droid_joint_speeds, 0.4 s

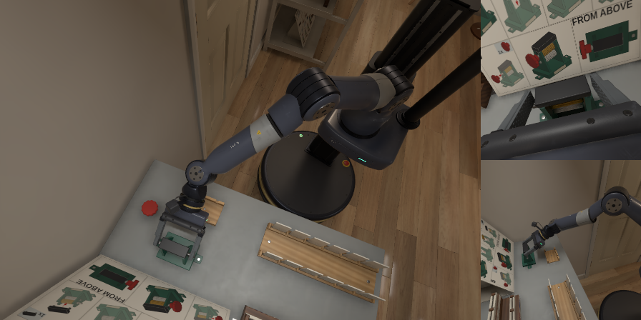R joints 29 72 46 -103 -37 -99, 791 -253 102, 84 20 -50, 24 -97 2, 94. Torso joints 510. Camera 782 -117 859, -38 -17 -91, -57 82 9

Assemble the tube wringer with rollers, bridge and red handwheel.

[0.02, -0.08, 0.10, 0.07, -0.02, -0.08, 0.13, 0.000]
